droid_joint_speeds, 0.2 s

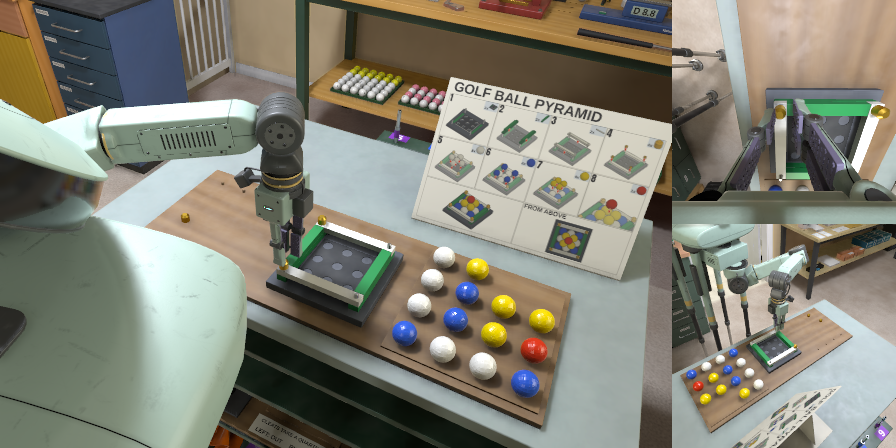R joints -53 109 70 122 63 96 -150, 581 -89 90, 0 0 -100, 97 -25 0, 22. Torso joints 594. Base. Camera -50 -296 703, 75 14 -64, 22 -98 4

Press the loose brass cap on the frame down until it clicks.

[0.00, 0.00, 0.00, -0.01, 0.00, 0.00, 0.01, 0.82, 0.000, 0.000, 0.000, 0.00]
